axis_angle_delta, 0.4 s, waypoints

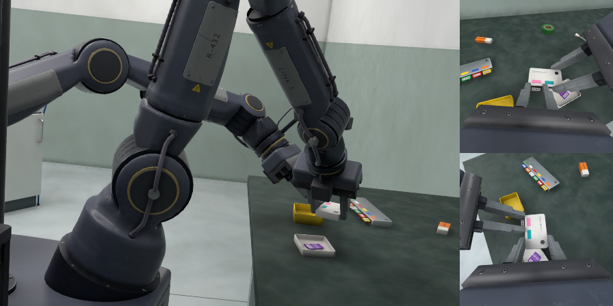R 321 -480 72, 59 -17 -79, -29 -96 0, 45. L 377 -460 73, -23 -75 -62, -96 30 0, 23. Camera -720 -394 365, 97 10 -20, 13 -99 11

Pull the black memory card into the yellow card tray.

right position: 0.0 -0.1 0.1; rotation: -0.46 -0.28 -0.84 0.4; gripper: 3.7
left position: 0.5 1.6 0.0; rotation: -0.30 -0.58 0.76 0.6; gripper: 1.6
